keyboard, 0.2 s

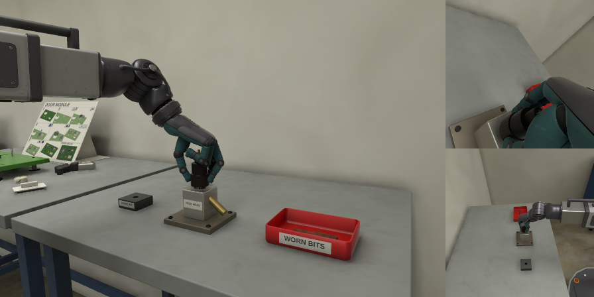R -54 162 660, -1 100 0, 100 1 3, 32, tips 16 24 121, 24 71 123, 6 72 123, -8 28 64, -17 31 56. Base. Camera 264, 0 16 99, 100 2 0

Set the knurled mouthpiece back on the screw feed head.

> e25 x15
